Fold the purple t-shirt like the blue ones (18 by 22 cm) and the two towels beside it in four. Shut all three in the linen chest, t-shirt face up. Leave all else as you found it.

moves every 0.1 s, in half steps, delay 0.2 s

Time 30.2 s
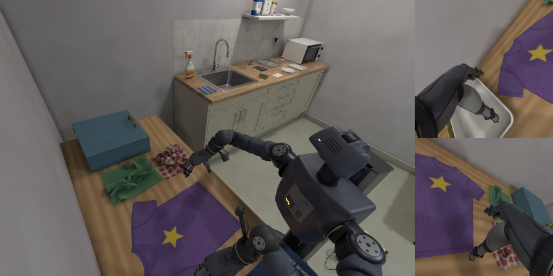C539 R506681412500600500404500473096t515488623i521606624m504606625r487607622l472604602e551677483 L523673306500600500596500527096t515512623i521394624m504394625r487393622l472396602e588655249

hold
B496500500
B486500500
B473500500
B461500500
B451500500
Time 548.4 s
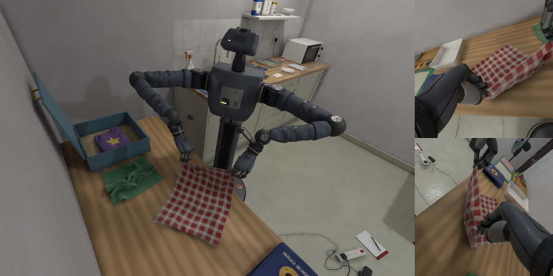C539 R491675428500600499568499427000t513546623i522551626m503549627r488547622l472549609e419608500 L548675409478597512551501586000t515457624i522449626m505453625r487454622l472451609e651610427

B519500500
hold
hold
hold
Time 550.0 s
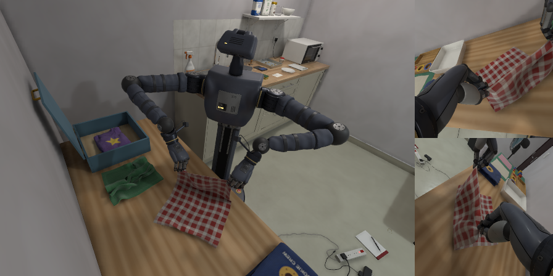C539 R486675415500600500568500427000t513546623i522551626m503549627r488547622l472549609e415608487 L544675395478597513551500586000t515457624i522449626m505453625r487454622l472451609e646610414

R487494461 L490494458
R486498459 L490498458
R487502461 L490500461499500498500
R487504464 L489502462496500498500
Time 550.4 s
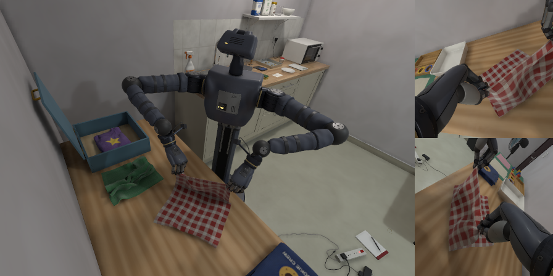C539 R484674407500600500568500427000t513546623i522551626m503549627r488547622l472549609e416608484 L542674388478597513551500586000t515457624i522449626m505453625r487454622l472451609e644609413

R487508464497500500500 L489506462496500498500e478494487
R486512462496500501500 L489512462496500498500
R487516464 L487514464495500497500
R486518465497502503500 L488518465495498497500
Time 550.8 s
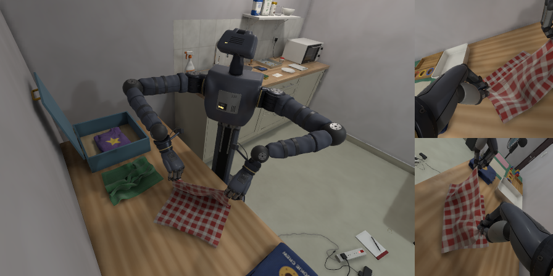C539 R481675398500600498569499427000t513546623i522551626m503549627r488547622l472549609e419609478 L539675378479597511552502586000t515457624i522449626m505453625r487454622l472451609e638608409

R487518466496502501500 L488518465495498497500
R487520466496500501500 L490520467495500497500
R488524468e511508482 L488522468494500500500
R488526471497500503500 L491524468494500500500e479512491
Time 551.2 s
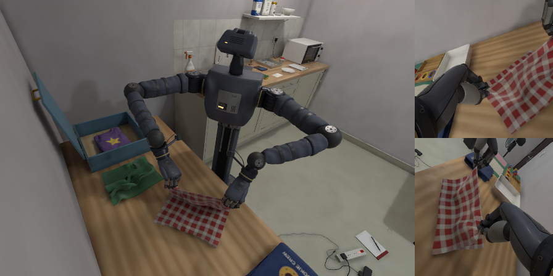C539 R479679390499600496568498427000t513546623i522551626m503549627r488547622l472549609e422613474 L536679371482598507551503586000t515457624i522449626m505453625r487454622l472451609e633610406

R488528471496502501500 L492528470496500498500e479508491
R489530472496502501500 L492528472494500500500e477512491
R489532475 L492532475493500498500
R489532475496500501500 L492532475495500497500
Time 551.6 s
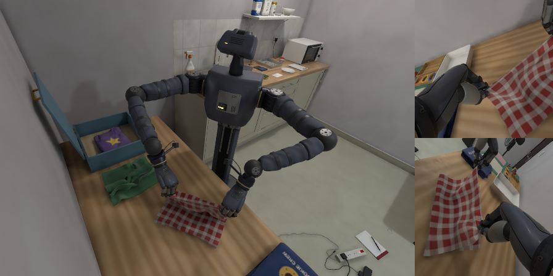C539 R477685384498600494568497427000t513546623i522551626m503549627r488547622l472549609e424614471 L534685364483598504551506586000t515457624i522449626m505453625r487454622l472451609e629612405

R490534477 L493534477496498498500
R492534478497500503500 L495534476493498498500
R492534478496502501500 L494536478493500498500
R493536480496502501500 L494536481493500498500
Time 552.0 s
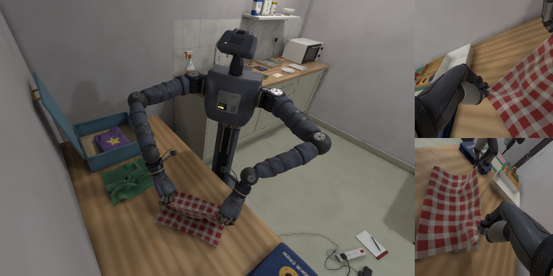C539 R475692378497600492569496427000t513546623i522551626m503549627r488547622l472549609e427621467 L532693358484599499551509586000t515457624i522449626m505453625r487454622l472451609e624617403

R491538484496500501500 L494536481
R491538484494500502500 L496536483496500498500
R494536487 L495534485493500498500
R495530488 L498532489
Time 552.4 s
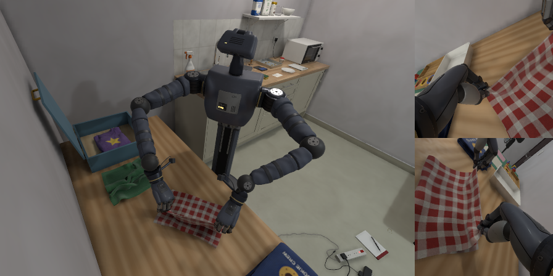C539 R473699374497599489569494427000t513546623i522551626m503549627r488547622l472549609e430625465 L531699355485599496551511585000t515457624i522449626m505453625r487454622l472451609e621621402

R498522491498500501500 L499524490496498498500
R498516494497500503500 L501516492
R497508497 L500508497
hold
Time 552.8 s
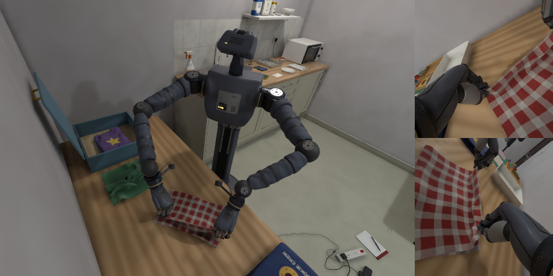C539 R472706371495599487569494428000t513546623i522551626m503549627r488547622l472549609e433631463 L530706352487599493551513585000t515457624i522449626m505453625r487454622l472451609e617627403

L503500500
Le499494498
R498500501
hold
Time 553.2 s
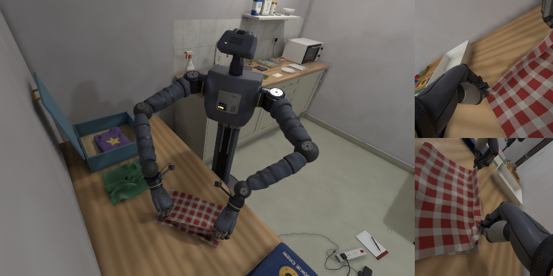C539 R472706371495599487569494428000t513546623i522551626m503549627r488547622l472549609e433631463 L530706352487599492551513585000t515457624i522449626m505453625r487454622l472451609e617627402

hold
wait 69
R500492506502502499500 L504492505
R502484511 L504484510503500500500
R504474517503500500500e485474507 L506472516
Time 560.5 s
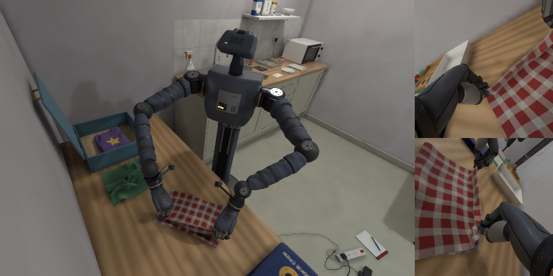C539 R472706372495599487569494428000t513546623i522551626m503549627r488547622l472549609e433631464 L530706352487599492551513585000t515457624i522449626m505453625r487454622l472451609e617627402

R506466522503500500500e482470510 L510466521503500500500
R507464523504500499500e482468513 L510464523506502500500
R507466526 L511466525506502500500
R507464526504502499500 L509466526506500500500
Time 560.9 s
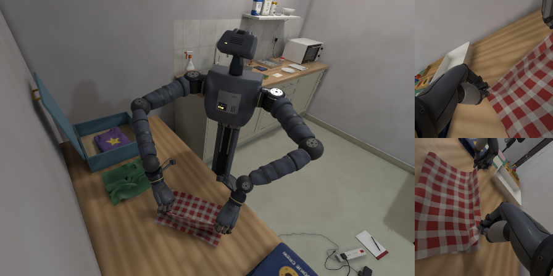C539 R474699376496599489569495427000t513546623i522551626m503549627r488547622l472549609e429625466 L531699357486599495551511585000t515457624i522449626m505453625r487454622l472451609e621622403

R508466528504502499500 L509466526506500500500
R508466528504500499500 L509466526504500499500
R508468528504500499500 L511468525506500500500
R508468528504500499500 L509468526e521474506
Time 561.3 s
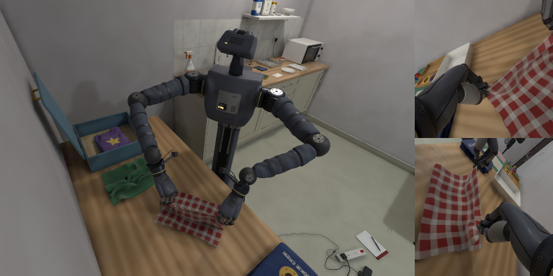C539 R476693381497600491568496427000t513546623i522551626m503549627r488547622l472549609e426620468 L533693362486599499551508586000t515457624i522449626m505453625r487454622l472451609e625618403

R508468528504500499500 L511468528506500500500
R509466529504500499500 L511468528506500500500
R509466529504502499500 L511468528506502500500
R509468529504502499500e489474515 L511470528506502500500
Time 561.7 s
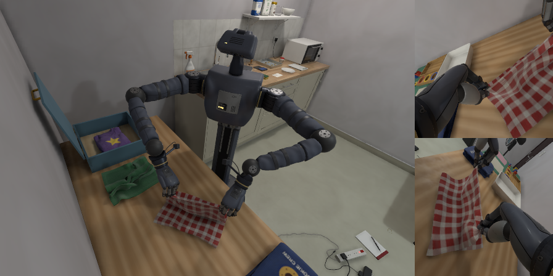C539 R478686387498600494569497427000t513546623i522551626m503549627r488547622l472549609e423616472 L535685368486599502551506586000t515457624i522449626m505453625r487454622l472451609e629614405

R508470530504500499500e489474515 L511470528507500502500
R509472532506500498500 L511472531507500502500
R510474533 L512474532506500500500
R510478536504500499500 L513480534506500500500
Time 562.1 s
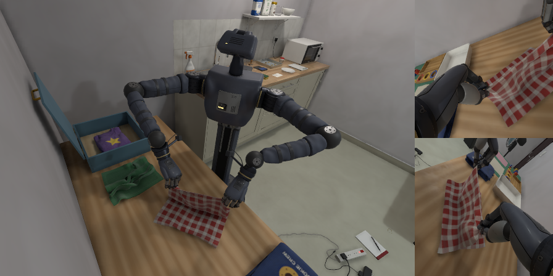C539 R480679394499600497568499427000t513546623i522551626m503549627r488547622l472549609e421611475 L537679374484599506551503586000t515457624i522449626m505453625r487454622l472451609e634610407

R511484538504500499500 L514484535504500502500
R513488539 L514488538503500503500e522494513
R513490542 L516492539e522494513
R513492542 L516494539503502500500e522498513
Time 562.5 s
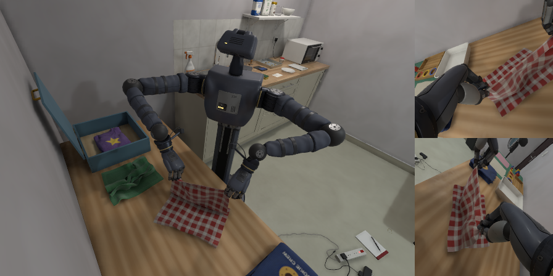C539 R483674403500600500568500427000t513546623i522551626m503549627r488547622l472549609e418608480 L540674383483598510551501586000t515457624i522449626m505453625r487454622l472451609e640608410

R513494539 L514494538503500503500e516500512
R508498528 L509498526
hold
R495506488 L497508487
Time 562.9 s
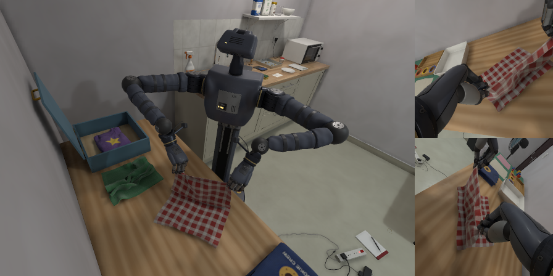C539 R486673410500600499568500427000t513546623i522551626m503549627r488547622l472549609e416607484 L543673391481598511551500586000t515457624i522449626m505453625r487454622l472451609e643608412

R487510469 L488512468
R486514462 L486514459500502497500
R486516462 L487514458
R487518464 L489518462497500500500
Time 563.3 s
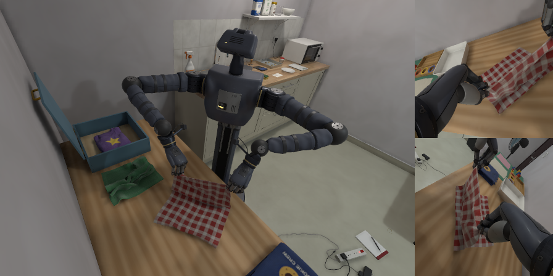C539 R484675406500600500568500427000t513546623i522551626m503549627r488547622l472549609e417607483 L542675387482598511551500586000t515457624i522449626m505453625r487454622l472451609e642608411

R487520466497502500500 L488522465
R488524468496502501500 L488526468496500498500
R487528469497500503500 L488528468494500500500
R488532471497500503500 L489530469494500500500
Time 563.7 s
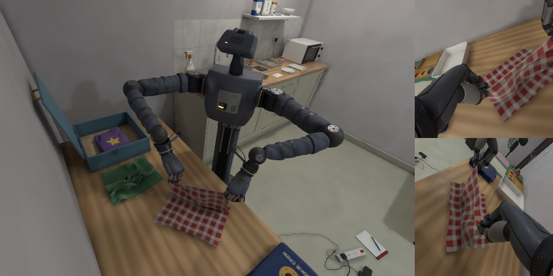C539 R482679399500600499568499427000t513546623i522551626m503549627r488547622l472549609e419610478 L539679379483598510551501586000t515457624i522449626m505453625r487454622l472451609e638610409

R489532472496500501500e511512482 L491532471494500500500e481512490
R489532472496500501500 L491532471494500500500
R489530472 L491532471494500500500
R489532472496502501500 L491532471496500498500
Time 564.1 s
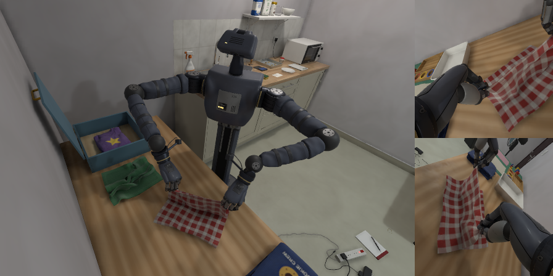C539 R479686392499600496569498427000t513546623i522551626m503549627r488547622l472549609e421614474 L537686373483598506551504586000t515457624i522449626m505453625r487454622l472451609e633613407

R489532472 L491532471496500498500
R488530474496500501500 L491532471494500500500
R489532472496500501500 L491532471494500500500
R489532472497502503500 L491532471494500500500
